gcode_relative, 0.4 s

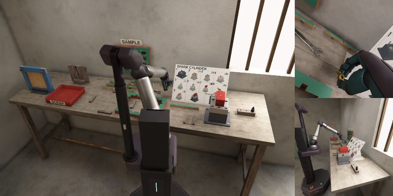R 619 -10 118, 1 0 -100, 96 -27 1, 10, tips 15 32 125, 23 57 125, 6 58 125, -10 42 58, -22 41 52. Base. Camera -867 -96 1055, 81 13 -57, 12 -99 -5

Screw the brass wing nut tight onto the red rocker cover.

G91 G1 X-47.4 Y-65.4 Z44.0 A0.4 B-0.1 C-8.9 S0.0
M100 (ring) 0.0 0.0 -1.0
